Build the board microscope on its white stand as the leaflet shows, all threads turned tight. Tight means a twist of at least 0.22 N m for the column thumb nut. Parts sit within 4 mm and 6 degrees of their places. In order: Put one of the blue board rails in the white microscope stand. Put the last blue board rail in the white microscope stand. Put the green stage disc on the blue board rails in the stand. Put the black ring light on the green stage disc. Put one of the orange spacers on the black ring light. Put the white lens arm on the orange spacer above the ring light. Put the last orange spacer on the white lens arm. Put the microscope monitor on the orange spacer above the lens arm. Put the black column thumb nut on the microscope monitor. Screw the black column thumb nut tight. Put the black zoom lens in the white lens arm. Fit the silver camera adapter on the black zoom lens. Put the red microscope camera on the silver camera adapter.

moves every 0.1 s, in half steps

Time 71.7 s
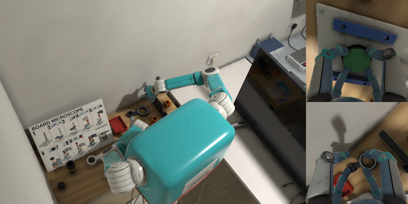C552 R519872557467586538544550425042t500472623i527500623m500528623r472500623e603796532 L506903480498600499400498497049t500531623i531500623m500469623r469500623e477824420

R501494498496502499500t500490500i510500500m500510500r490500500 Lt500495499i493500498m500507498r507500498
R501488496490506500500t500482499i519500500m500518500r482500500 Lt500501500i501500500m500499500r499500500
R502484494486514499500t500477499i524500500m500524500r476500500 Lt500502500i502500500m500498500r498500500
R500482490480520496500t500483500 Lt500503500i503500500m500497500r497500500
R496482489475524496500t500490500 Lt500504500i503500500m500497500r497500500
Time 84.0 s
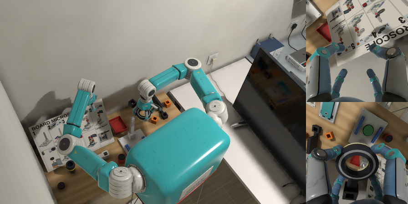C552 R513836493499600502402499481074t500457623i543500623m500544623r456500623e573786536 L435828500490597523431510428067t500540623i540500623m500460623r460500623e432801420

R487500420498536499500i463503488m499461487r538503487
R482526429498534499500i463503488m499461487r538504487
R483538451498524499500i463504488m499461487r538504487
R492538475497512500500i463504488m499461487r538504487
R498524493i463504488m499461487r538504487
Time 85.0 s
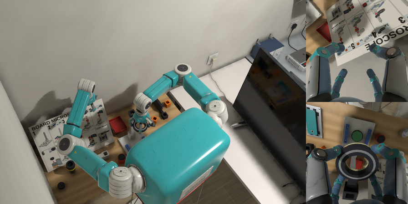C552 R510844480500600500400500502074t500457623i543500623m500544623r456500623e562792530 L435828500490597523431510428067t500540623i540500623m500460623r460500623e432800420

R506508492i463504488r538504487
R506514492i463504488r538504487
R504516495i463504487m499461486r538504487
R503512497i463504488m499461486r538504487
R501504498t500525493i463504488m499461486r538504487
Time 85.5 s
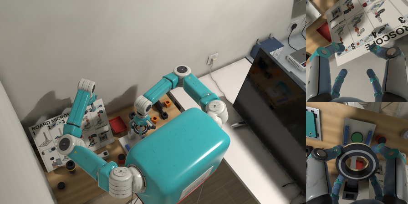C552 R510848479500600500400500503074t500457623i543500623m500544623r456500623e562794530 L435828500490597523431510428067t500540623i540500623m500460623r460500623e432801420

Ri463504488m499461486r538504487
Ri463504488m499461486r538504487
Ri463504488m499461486r538504487
R501498498i463500487m500462487
R501504498
R501506498
R501506498501500498500
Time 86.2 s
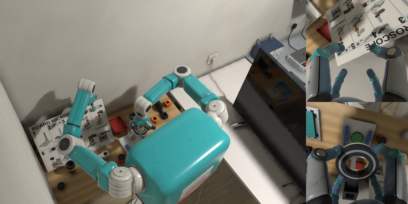C552 R510850479500600500400500503074t500457623i543500623m500544623r456500623e562795530 L435828500490597523431510428067t500540623i540500623m500460623r460500623e432801420

R501508498
R501508498
R503508497
R503508497
R503506497
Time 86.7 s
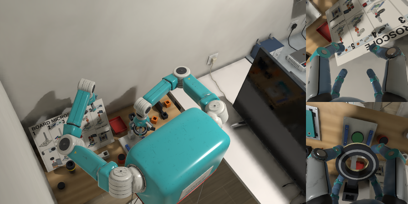C552 R510852479500600502400500503074t500457623i543500623m500544623r456500623e561796529 L435828500490597523431510428067t500540623i540500623m500460623r460500623e432801420

R504504495
hold
hold
R504496495
R504490495
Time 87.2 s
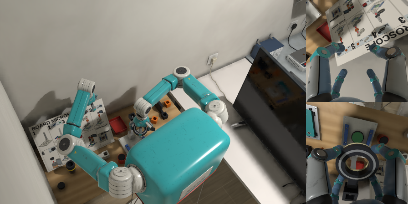C552 R510852480500600502400500503074t500457623i543500623m500544623r456500623e561796529 L435828500490597523431510428067t500540623i540500623m500460623r460500623e432801420

R504486495
R504486495
R503490497
hold
hold
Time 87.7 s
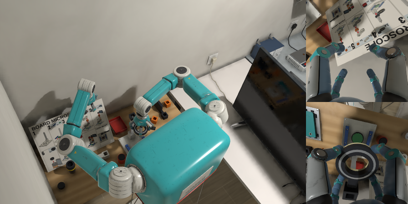C552 R510850479501600501400501503074t500457623i543500623m500544623r456500623e561795529 L435828500490597523431510428067t500540623i540500623m500460623r460500623e432801420

hold
R500498500
R499502502498502499500
R500506503
R500506503497500500500
R500506503
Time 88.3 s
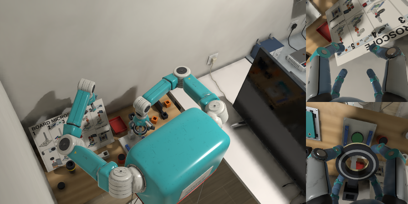C552 R510851480501600499400501504074t500457623i544500623m500544623r456500623e562796530 L435828500490597523431510428067t500540623i540500623m500460623r460500623e432800420

R499506502498500499500
R500502500
hold
hold
R500506500
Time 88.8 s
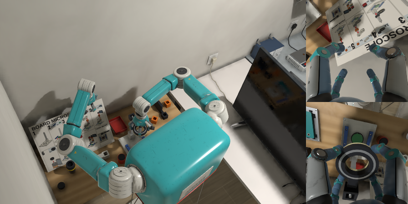C552 R510853480502600499400502503074t500457623i544500623m500544623r456500623e562797529 L435828500490597523431510428067t500540623i540500623m500460623r460500623e432801420

R500522500
R500538500
R500546500
R500554500
R500562500
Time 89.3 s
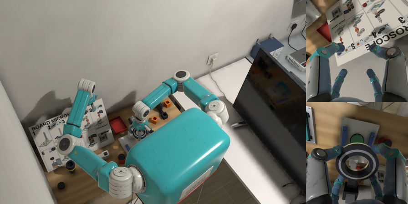C552 R510863480502600499400502503074t500457623i544500623m500544623r456500623e563803528 L435828500490597523431510428067t500540623i540500623m500460623r460500623e432801420

R502570501
R500572500
R500568500
R500564500
R500554500
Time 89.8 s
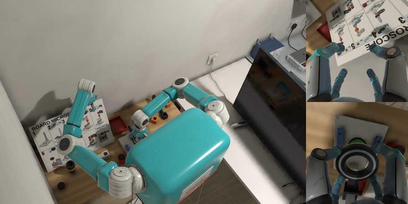C552 R510883480502600499400502503074t500457623i544500623m500544623r456500623e564814524 L435828500490597523431510428067t500540623i540500623m500460623r460500623e432801420

R500538500
R502520501
R500506500
hold
hold
R500496500t500520495i471500492m500470492r529500492
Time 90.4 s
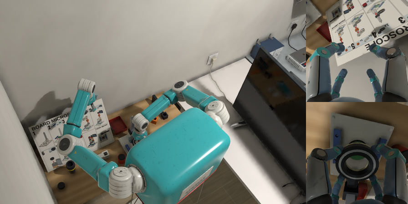C552 R510889480502600499400502503074t500457623i544500623m500544623r456500623e565817523 L435828500490597523431510428067t500540623i540500623m500460623r460500623e432801420

Rt500507499i490500499m500489499r510500499
Rt500499500i501500500m500501500r499500500
Rt500498500i502500500m500502500r498500500
Rt500497500i503500500m500503500r497500500
Rt500496500i503500500m500504500r496500500
Rt500491500i508500500m500508500r492500500
Rt500493500m500506500
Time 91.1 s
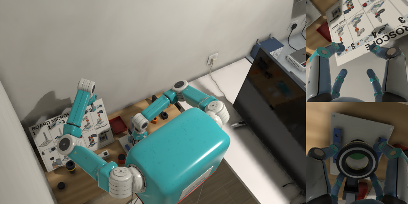C552 R510889480502600499400502503089t500448623i551500623m500551623r449500623e565817523 L435828500490597523431510428067t500540623i540500623m500460623r460500623e432801420

Ri505500500
Rt500499500r498500500
R501494498
R503478500
R506460505502502501500t500506500i496500500m500495500r505500500
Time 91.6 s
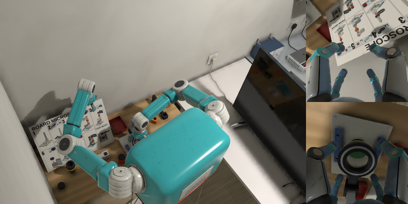C552 R510886480501600499400501504094t500446623i554500623m500553623r446500623e565816523 L435828500490597523431510428067t500540623i540500623m500460623r460500623e432801420

R524452527505512507500t500513500i488500500m500487500r512500500
R545452552507520511500i488500500r512500500
R557458569507524516500i488500500m500488500r512500500 L503496500
R562466576506528518500t500504500i488500500m500488500r512500500
R561472580505530517500t500508500i490500500m500495500r505500500
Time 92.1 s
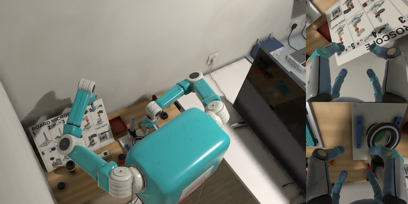C552 R523875497489599505404488524064t500460623i538500623m500537623r462500623e584809533 L435828500490597523431510428067t500540623i540500623m500460623r460500623e432800420

R559476583505528517500t500504500i495500500m500495500r505500500e609466521
R556480586502528517500t500505500i496500500m500497500r504500500e611462512
R556486586499528517500i496500499m500496499e611462502
R554492590498528519500t500510498i485500496m500485496r515500496e606464493
R551498590498526519500t500503499i495500499m500495499r505500499e595466487
